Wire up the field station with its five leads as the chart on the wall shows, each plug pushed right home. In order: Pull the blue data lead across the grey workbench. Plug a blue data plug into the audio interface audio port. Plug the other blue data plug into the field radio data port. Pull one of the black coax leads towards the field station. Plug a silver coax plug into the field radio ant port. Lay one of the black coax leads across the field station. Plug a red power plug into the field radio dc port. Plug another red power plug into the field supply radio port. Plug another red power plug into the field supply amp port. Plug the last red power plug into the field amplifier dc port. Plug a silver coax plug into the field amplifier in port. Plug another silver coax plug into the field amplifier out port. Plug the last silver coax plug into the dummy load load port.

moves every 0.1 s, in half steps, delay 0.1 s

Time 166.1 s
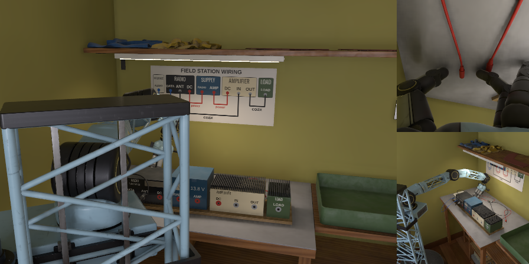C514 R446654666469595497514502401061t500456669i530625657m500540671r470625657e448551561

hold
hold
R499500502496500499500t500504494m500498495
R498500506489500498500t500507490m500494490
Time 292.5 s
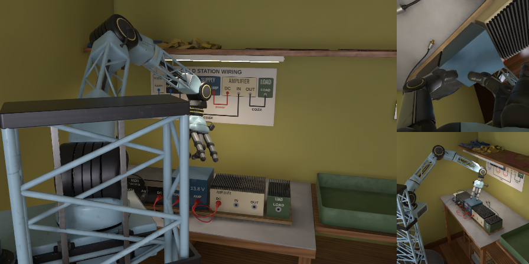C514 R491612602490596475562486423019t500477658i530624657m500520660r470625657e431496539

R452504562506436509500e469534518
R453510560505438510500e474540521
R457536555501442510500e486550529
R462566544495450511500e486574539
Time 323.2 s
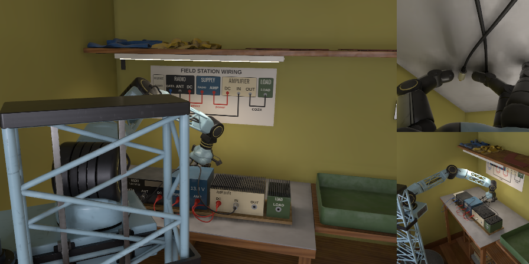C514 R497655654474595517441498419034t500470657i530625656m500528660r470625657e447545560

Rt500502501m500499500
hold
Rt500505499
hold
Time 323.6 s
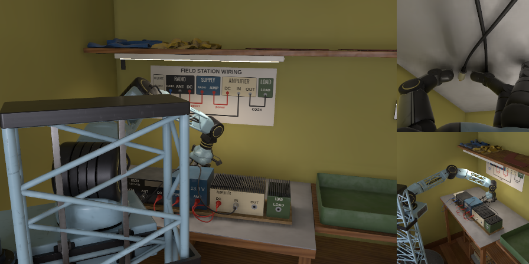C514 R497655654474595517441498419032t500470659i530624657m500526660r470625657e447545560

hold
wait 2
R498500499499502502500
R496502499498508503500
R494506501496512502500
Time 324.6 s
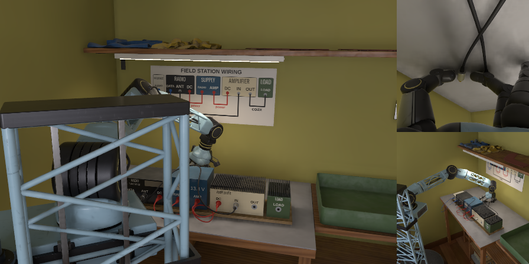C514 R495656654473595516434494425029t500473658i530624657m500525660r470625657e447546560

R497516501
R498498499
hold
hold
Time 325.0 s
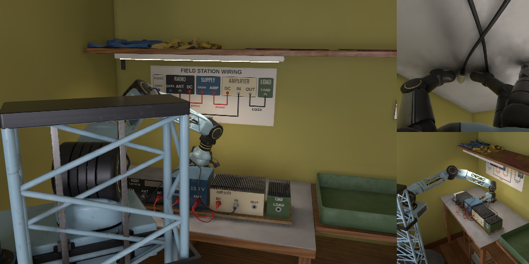C514 R495657654473595516433494426029t500473657i530624657m500525660r470625657e447547560

hold
hold
hold
hold
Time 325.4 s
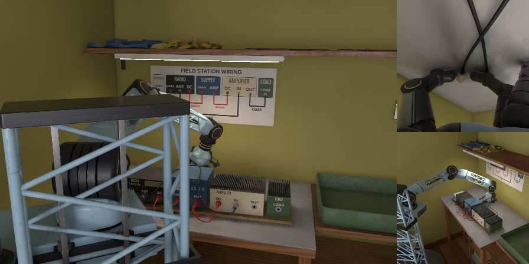C514 R495656654473595516433494426029t500473658i530624657m500525660r470625657e446546560

R502500497t500501500m500497500
R506500494t500503500m500495500
Rm500495500
Rt500504500m500495500
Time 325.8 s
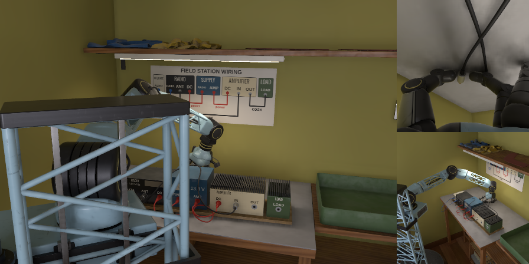C514 R496656653473595516433494426025t500474658i530624657m500522660r470625657e447546560

Rt500504500m500495500
Rm500495500
Rt500504500m500495500
Rt500504500m500495500
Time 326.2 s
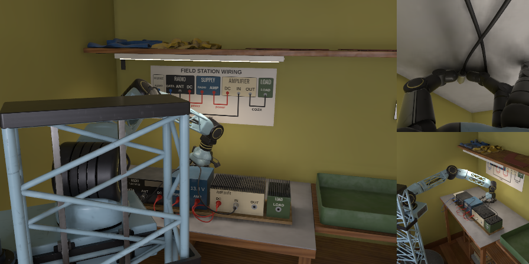C514 R496656653473595516433494426016t500478658i530624657m500517660r470625657e447546560

Rt500500499m500499499
Rt500508495i500496503m500485491r500497502
Rt500517489i500493506m500473480r500494505
Rt500522485i500492506m500467474r500492506
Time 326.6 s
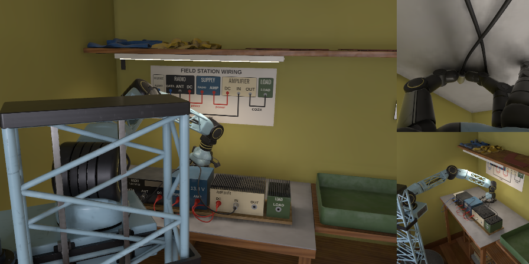C514 R496657653473595516433494426011t500479657i530622659m500513659r470623659e447546560

Ri500492506m500469477r500492506
Rt500521488i500492506m500470480r500492506
Rt500519489i500492506m500472482r500492505
Rt500521487i500492505m500469478r500492505
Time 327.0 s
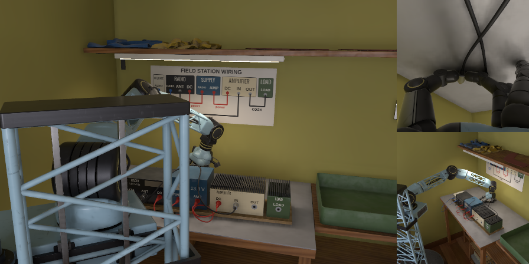C514 R496656653473595516433493426010t500480658i530617663m500513659r470613666e447546560

Rt500523485i500492505m500466474r500492505
Ri500492505r500492505
Ri500507495r500508495
Ri500516486r500519486
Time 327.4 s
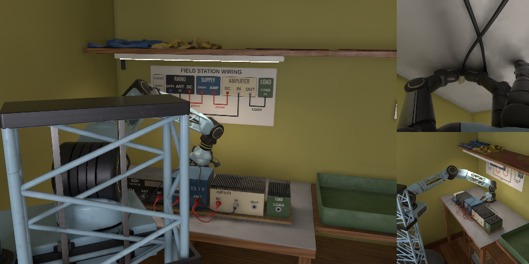C514 R496656653472595515433493426010t500480658i530614665m500513659r470604672e447546560

Ri500516486r500519486
Ri500512489r500513489
Rt500522485i500502498r500506495
Ri500497503
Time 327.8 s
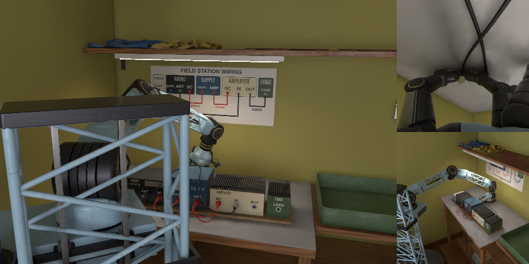C514 R496656653473595516433493426009t500481658i530631650m500513659r470624657e447546560

Ri500495505
hold
hold
hold
R501484498
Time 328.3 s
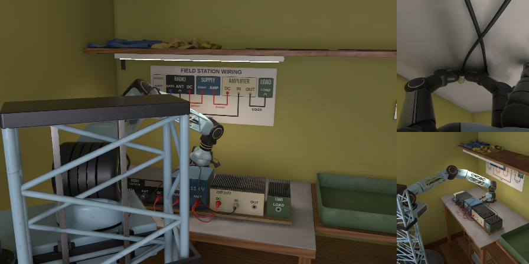C514 R496656653473595516433494426009t500481658i530627655m500513659r470626655e447546560

R502464497501502498500
R505432492503506499500
R509406487503512499500
R519392472503516499500
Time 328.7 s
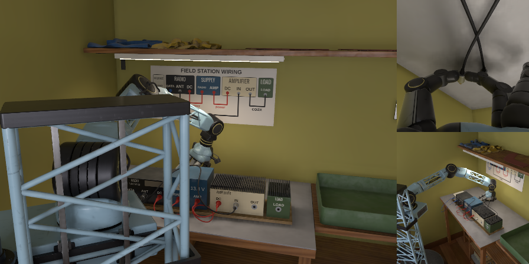C514 R497646652474595519431495428009t500481658i530626655m500513659r470626655e443536558

R527394455503520499500
R535404439502526501500
R540416428502528501500
R541422422502528504500
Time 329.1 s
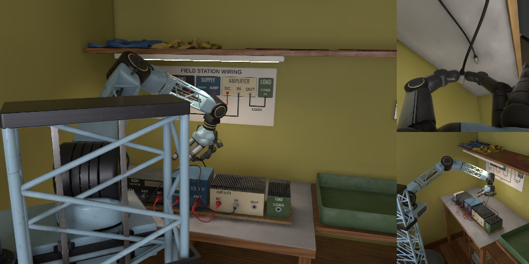C514 R503624642478594526419497441009t500481658i530626655m500513659r470626655e438515551

R543426420502530504500
R544436414499532504500
R542448406497530505500
R540464399494530506500
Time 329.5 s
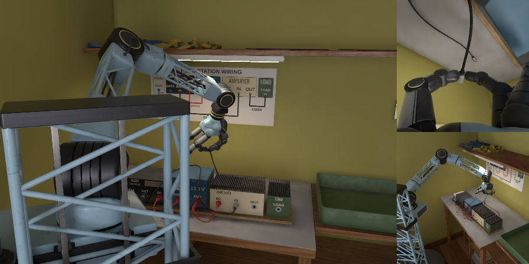C514 R511611626481593532409496458009t500481658i530626655m500513659r470626655e435503544

R540476395493530507500
R538488391492528509500
R536494390491528511500
R537496388491528511500
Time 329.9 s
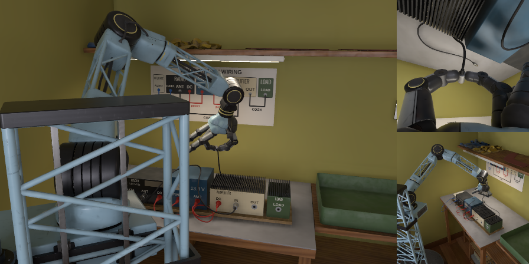C514 R519605603483593534403490480009t500481658i530626655m500513659r470626655e435492536

R536498387491526513500
R537506388492524516500
R541516390492522519500
R540528395493518522500
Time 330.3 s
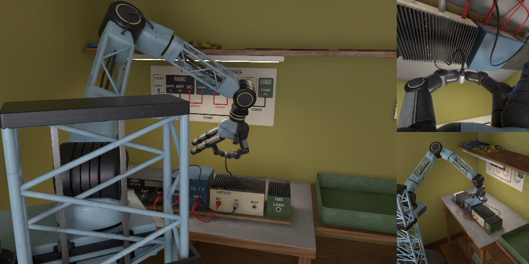C514 R526604579481592533402480501009t500481658i530626655m500513659r470626655e441486531

R542536396495516526500
R542542399496514528500
R544546404497510529500e609542512
R539556418497508529500
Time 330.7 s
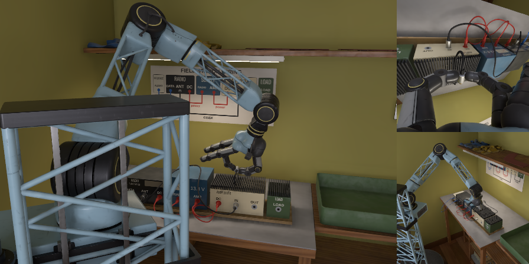C514 R534612556469589534408462514009t500481658i530626655m500513659r470626655e459488531

R539564433500508529500
R539578459501504527500
R539592487501502527500
R532594509502500523500
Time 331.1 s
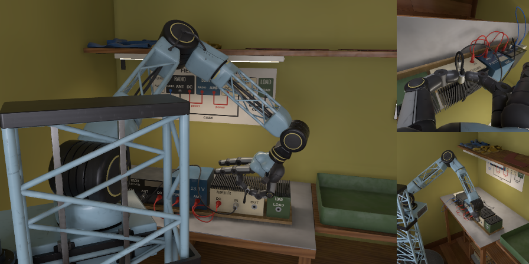C514 R543628541450579536421441518009t500481658i530626655m500513659r470626655e490507534

R522582514502500516500
R510556511503500507500
R503536509502500501500
R501518506
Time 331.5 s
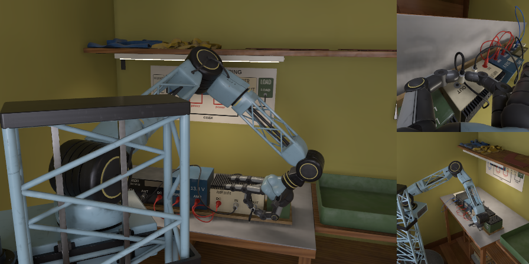C514 R547643544442573537428433517009t500481658i530626655m500513659r470626655e500519535

R501506503500502500500
hold
hold
R501494503
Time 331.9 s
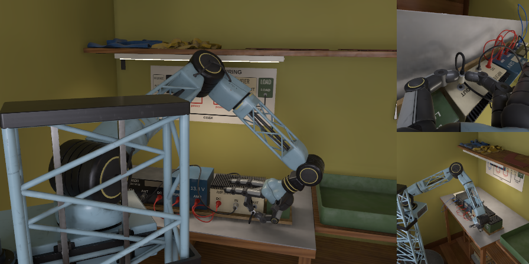C514 R548645545442572537428433517009t500481658i530626655m500513659r470626655e501521535

R498490506
R491484511
R480482513
R469482511
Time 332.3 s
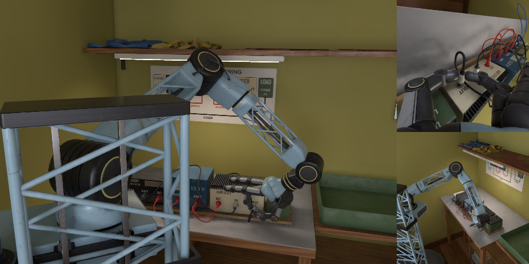C514 R547643546442572537428433517009t500481658i530626655m500513659r470626655e499520535

R466486509
R480492501
R498500492
R518508488
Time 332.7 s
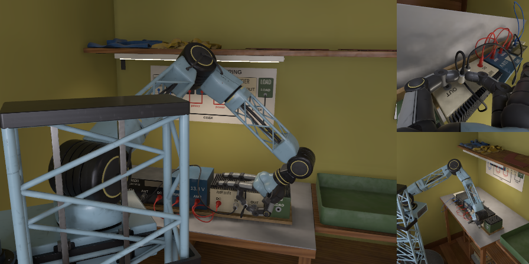C514 R541640548442573537428433517009t500481658i530626655m500513659r470626655e494515536

R526514486
R527518489
R520518494
R514512497
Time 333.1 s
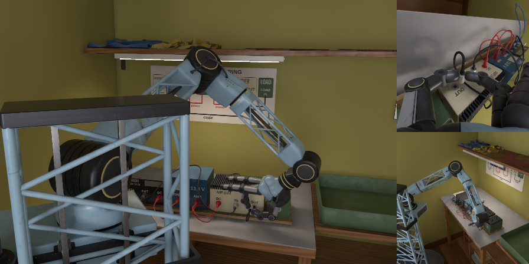C514 R546643545442572537428433517009t500481658i530626655m500513659r470626655e499519535

R507508497
hold
hold
hold
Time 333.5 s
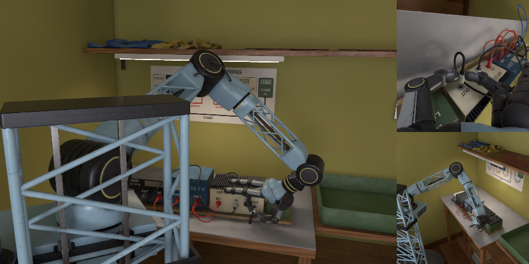C514 R548645545442572537428433517009t500481658i530626655m500513659r470626655e501521535

R498496492
R497492483
R499484468500498500500
R506480458500492500500
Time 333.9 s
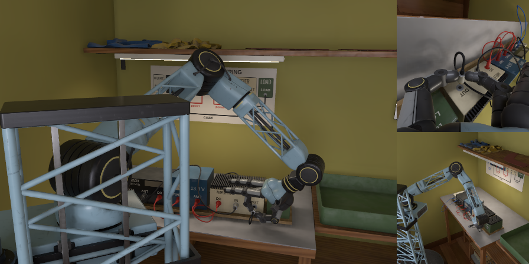C514 R547643541442572537428433517009t500481658i530626655m500513659r470626655e501519534

R526480464500484500500
R544482476500476500500
R556484484500472500500
R553486489500472500500
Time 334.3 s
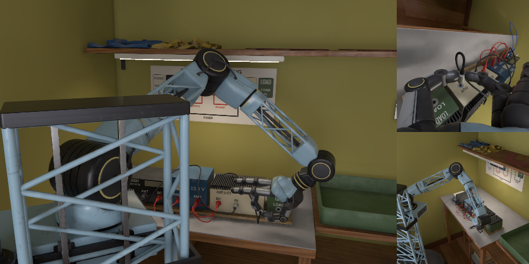C514 R555639535437572527426433505009t500481658i530626655m500513659r470626655e507521531

R528494497500482500500
R494504506500496500500
R463512512500510500500
R447516515498518499500e464486519
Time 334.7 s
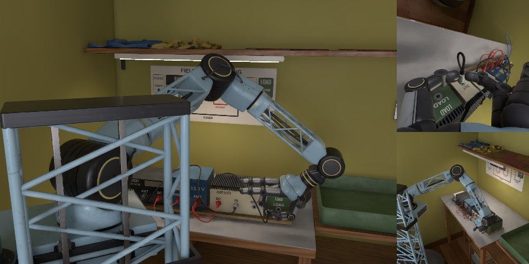C514 R557639535435572523426433500009t500481658i530626655m500513659r470626655e509524531

R443518518500522500500e461486520
R450518522500522500500
R474516526500520500500
R497512529500516500500
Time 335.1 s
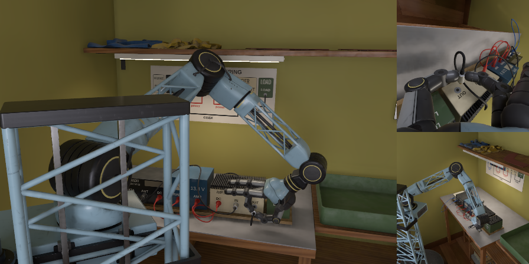C514 R546643539440572533426433512009t500481658i530626655m500513659r470626655e501521535

R506510523500510500500
R507506514500506500500
R503502507
hold
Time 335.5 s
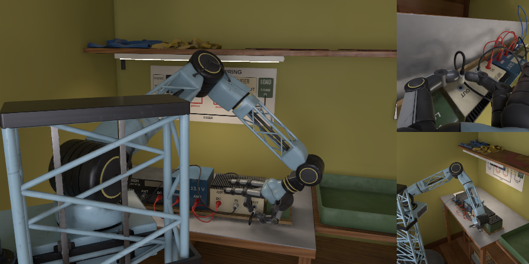C514 R547645544442572537428433517009t500481658i530626655m500513659r470626655e500521536

hold
R499494494500506500500
R498488484500516500500
R497478472503530499500
R495470461503542499500
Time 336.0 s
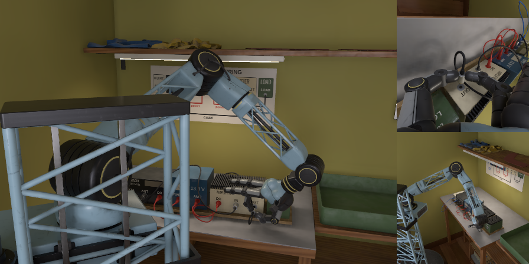C514 R547644543444572540429433521009t500481658i530626655m500513659r470626655e500519535

R495462453501552498500
R493460448499554497500
R492460442496554495500
R489462440493552493500
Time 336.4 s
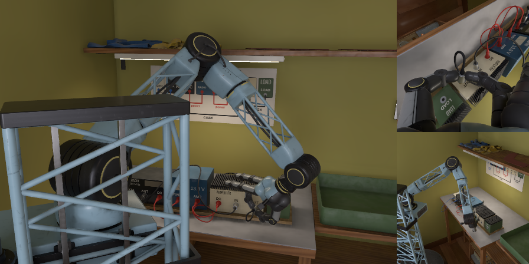C514 R546636532467573560442434548009t500481658i530626655m500513659r470626655e495502528

R487462439491552492500e441436485
R489462440491550492500
R489462440489550491500
R489468447490546493500
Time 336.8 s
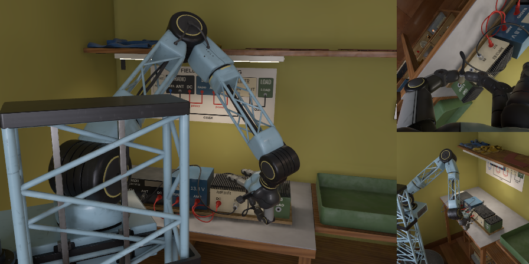C514 R545628521493577563460440569009t500481658i530626655m500513659r470626655e486492525

R488496490500524500500
R493526536511498505500
R501546565515478510500
R500546569517466511500e563568527
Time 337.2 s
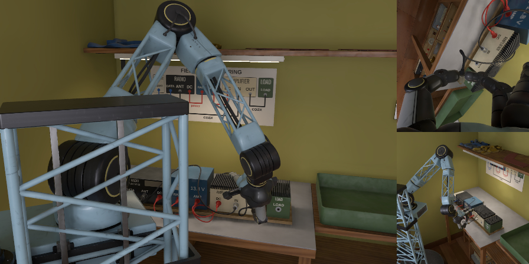C514 R543629520503576565472438574009t500481658i530626655m500513659r470626655e484491525

R503542564513454509500
R508538558507444507500
R513532549502440504500
R516526541500438500500
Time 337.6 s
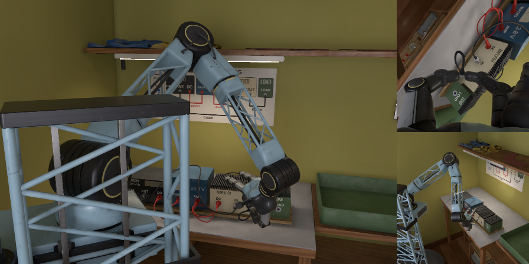C514 R543637532478571567456432558009t500481658i530626655m500513659r470626655e493502529

R516526541500436500500
R515524539498440499500
R514520533498450499500
R507514529499462497500
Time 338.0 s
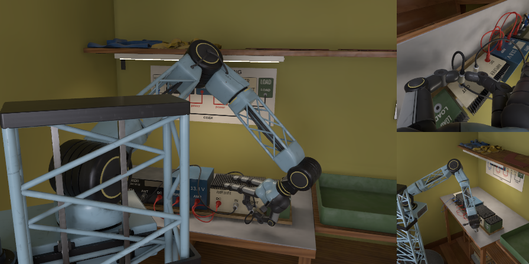C514 R546643541448572547433432529009t500481658i530626655m500513659r470626655e500517534

R507510519499476497500
R504506512501486498500
R501504506501494498500
hold
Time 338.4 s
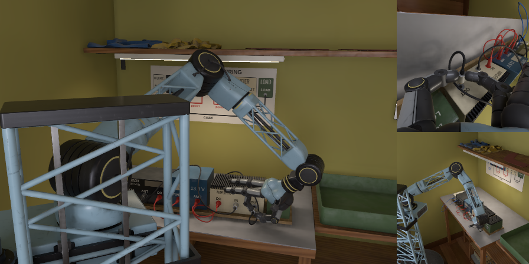C514 R548645545442572538428433517009t500481658i530626655m500513659r470626655e500521535

hold
hold
R500498500
R502496504
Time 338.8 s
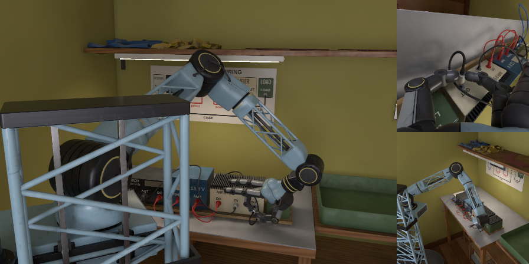C514 R548645545442572537428433517009t500481658i530626655m500513659r470626655e500521536

R505496508
R505496508
R505496508
R503496507
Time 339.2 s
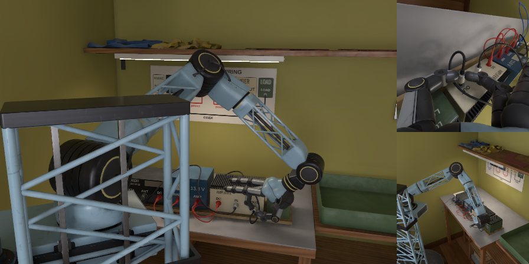C514 R548644546442572537428433517009t500481658i530626655m500513659r470626655e500521536

R500500507
R498502506
R498502506
R499502504
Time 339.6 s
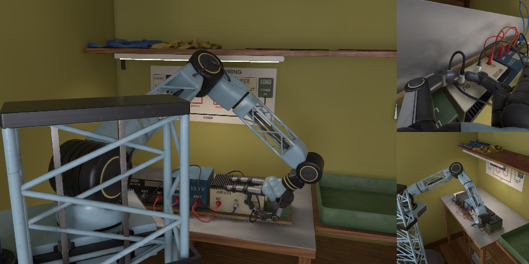C514 R549644548442572537427433517009t500481658i530626655m500513659r470626655e500521536

R499502504
R499500504
R498500506
R498500506
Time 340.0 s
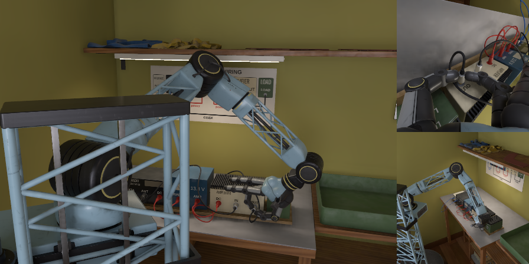C514 R549645549442572537428433517009t500481658i530626655m500513659r470626655e500522536

R500500507
R500500507
R498500499
hold
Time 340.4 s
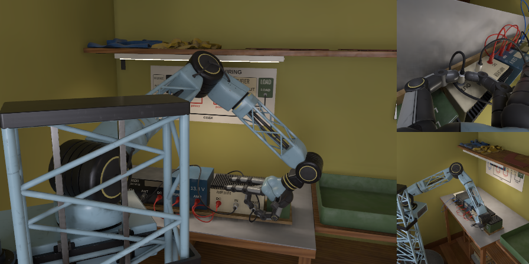C514 R549645549442573537428433517009t500481658i530626655m500513659r470626655e500522536

hold
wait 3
R501498503502500501500
R502498511504500501500
R504500519506500499500
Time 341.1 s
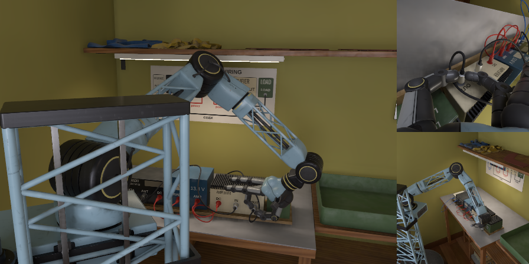C514 R549645549442572538428433517009t500481658i530626655m500513659r470626655e500522536

R505500522506502499500
R504498519
R503498517
R503498514
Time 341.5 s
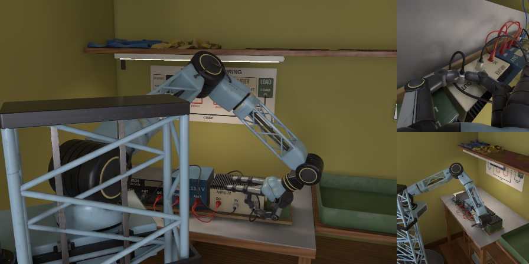C514 R549645551443571541428433516009t500481658i530626655m500513659r470626655e501522536

hold
hold
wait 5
R502498516501498498500
hold
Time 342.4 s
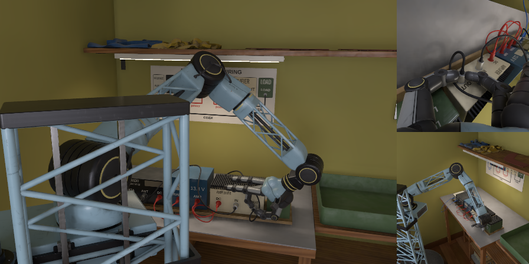C514 R549645551443571541428433516009t500481658i530626655m500513659r470626655e501522536

hold
R501498503500500500500t500500501i500498502m500497498r500499501
R501496503t500496500m500509500
Rt500492501m500515500
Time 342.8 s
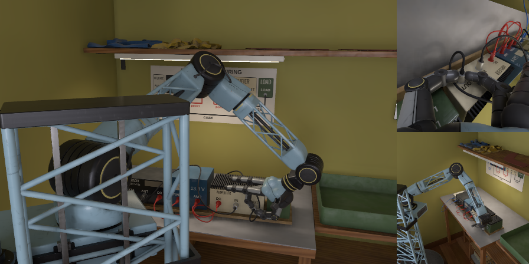C514 R549645551443571541427433515009t500480658i530626656m500513660r470626656e501522536

Rt500489501m500518500r500499501
R499498502t500489501m500509501
Rt500492499m500501500
Rt500495499
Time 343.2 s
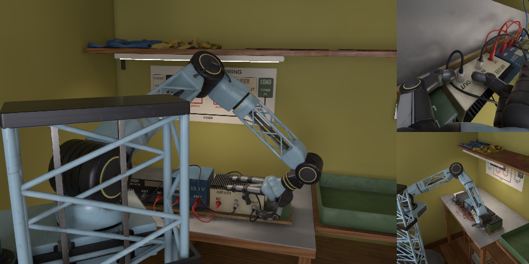C514 R549645552443571540427433515036t500470659i530624657m500529660r470625657e500522536

Rm500498500
Rt500498500
Rt500499501
Rt500500501
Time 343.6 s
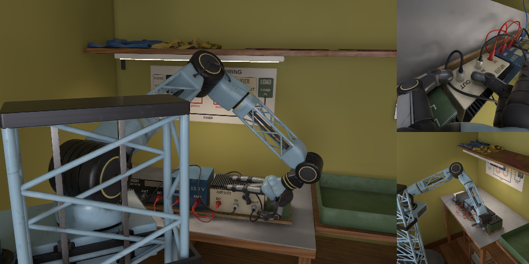C514 R549644552443572540427433516035t500468657i530624657m500527660r470625657e500521536

hold
R501500498t500497501m500503500
R507488493t500493501m500506500
R519472486501500498500t500488505m500510504
R534444477501500496500t500485511m500511509
R544416474498500492500t500484515m500512514
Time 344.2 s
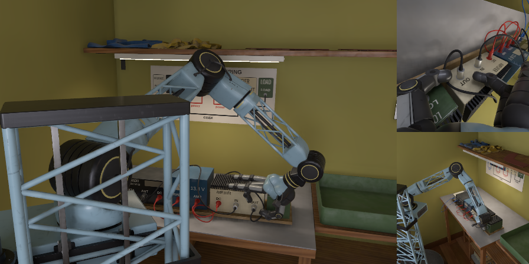C514 R551642550443572541427434515046t500463659i530624657m500532661r470625657e501520534

R534388484497500483500t500490514m500509513
R513376506496496473500t500494509m500509509
R479392543494490470500t500499504
R452420574494484472500
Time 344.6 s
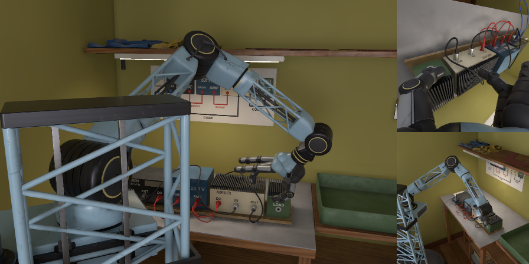C514 R558620548453579539419444516076t500447675i530624657m500547676r470625657e493504530

R434458593495480478500
R428484599499478483500
R424498601500476486500e417498525
R424500601502476487500e420504524
